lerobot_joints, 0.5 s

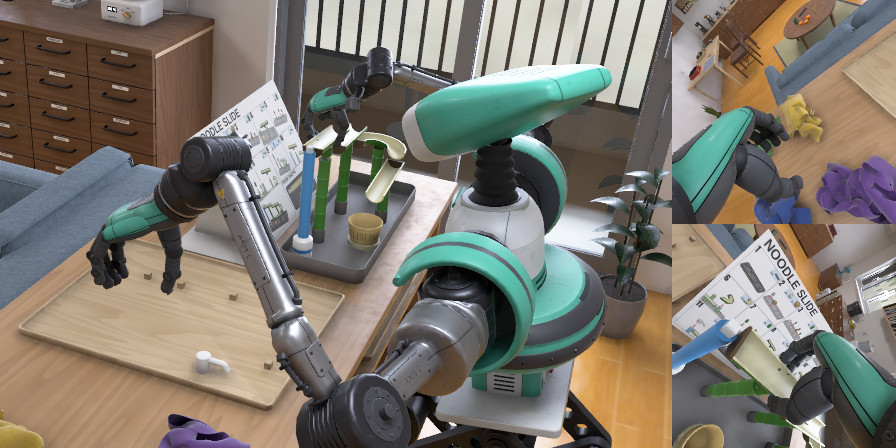R joints 110 91 -80 121 69 -80 24, 469 -416 256, 3 -28 -96, 100 -1 4, 32, tips 15 21 124, 24 67 125, 7 70 125, -10 42 56, -22 41 51. L joints 86 84 -33 111 88 -98 25, 433 388 370, 0 -1 -100, -100 -1 0, 50, tips 15 -14 124, 21 -79 126, 4 -80 125, -12 -80 122, -27 -82 109. Torso joints 214. Base. Camera -63 1220 975, 25 -84 -47, -94 -33 9
{"right_j1.pos": 110.3, "right_j2.pos": 91.2, "right_j3.pos": -80.4, "right_j4.pos": 121.2, "right_j5.pos": 68.7, "right_j6.pos": -80.3, "right_j7.pos": 24.5, "right_grip.pos": 34, "right_thumb_x.pos": 14.9, "right_thumb_y.pos": 20.7, "right_thumb_z.pos": 123.9, "right_index_x.pos": 23.6, "right_index_y.pos": 66.6, "right_index_z.pos": 125.4, "right_middle_x.pos": 6.7, "right_middle_y.pos": 69.6, "right_middle_z.pos": 125.1, "right_ring_x.pos": -9.7, "right_ring_y.pos": 42.0, "right_ring_z.pos": 56.1, "right_little_x.pos": -21.9, "right_little_y.pos": 41.3, "right_little_z.pos": 50.7, "left_j1.pos": 86.4, "left_j2.pos": 83.6, "left_j3.pos": -33.3, "left_j4.pos": 110.6, "left_j5.pos": 87.8, "left_j6.pos": -98.2, "left_j7.pos": 24.8, "left_grip.pos": 52, "left_thumb_x.pos": 15.3, "left_thumb_y.pos": -14.1, "left_thumb_z.pos": 124.3, "left_index_x.pos": 20.9, "left_index_y.pos": -79.2, "left_index_z.pos": 125.6, "left_middle_x.pos": 4.1, "left_middle_y.pos": -79.6, "left_middle_z.pos": 125.1, "left_ring_x.pos": -12.4, "left_ring_y.pos": -80.3, "left_ring_z.pos": 121.6, "left_little_x.pos": -27.5, "left_little_y.pos": -82.0, "left_little_z.pos": 109.3, "t1.pos": 213.7, "forward.pos": 0.0, "left.pos": 0.0, "turn_left.pos": 0.0}

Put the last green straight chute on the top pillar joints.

{"right_j1.pos": 109.3, "right_j2.pos": 91.8, "right_j3.pos": -81.0, "right_j4.pos": 121.8, "right_j5.pos": 67.9, "right_j6.pos": -79.0, "right_j7.pos": 25.0, "right_grip.pos": 18, "right_thumb_x.pos": 16.9, "right_thumb_y.pos": 47.7, "right_thumb_z.pos": 116.9, "right_index_x.pos": 21.5, "right_index_y.pos": 51.2, "right_index_z.pos": 120.6, "right_middle_x.pos": 5.7, "right_middle_y.pos": 54.6, "right_middle_z.pos": 119.1, "right_ring_x.pos": -10.7, "right_ring_y.pos": 43.0, "right_ring_z.pos": 56.1, "right_little_x.pos": -21.6, "right_little_y.pos": 41.3, "right_little_z.pos": 50.6, "left_j1.pos": 86.4, "left_j2.pos": 83.7, "left_j3.pos": -33.3, "left_j4.pos": 110.6, "left_j5.pos": 87.8, "left_j6.pos": -98.1, "left_j7.pos": 24.8, "left_grip.pos": 53, "left_thumb_x.pos": 15.2, "left_thumb_y.pos": -13.3, "left_thumb_z.pos": 124.4, "left_index_x.pos": 20.9, "left_index_y.pos": -79.1, "left_index_z.pos": 125.6, "left_middle_x.pos": 4.1, "left_middle_y.pos": -79.7, "left_middle_z.pos": 125.3, "left_ring_x.pos": -12.4, "left_ring_y.pos": -80.4, "left_ring_z.pos": 121.6, "left_little_x.pos": -27.5, "left_little_y.pos": -82.0, "left_little_z.pos": 109.3, "t1.pos": 213.8, "forward.pos": 0.0, "left.pos": -0.1, "turn_left.pos": 0.0}
